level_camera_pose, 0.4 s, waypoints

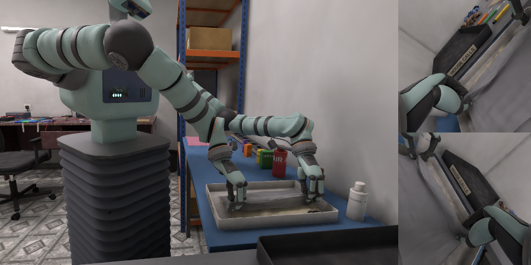R 92 276 476, 0 100 -1, 46 0 -89, 0, tips 12 34 104, 17 46 105, 4 47 105. L 298 275 518, 0 100 0, -13 0 99, 0, tips 13 -36 103, 17 -49 105, 3 -50 104. Base. Camera 308, 0 19 98, 100 -1 0
R523569369500600499546500411000t500500500i500500500m500500500 L575569380500600500487500599000t500500500i500500500m500500500 B500500500

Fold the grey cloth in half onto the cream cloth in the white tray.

R523568368500600500546500411019t500488501i500510500m500510500 L575568378500600500487500599021t499516501i501490501m500491501
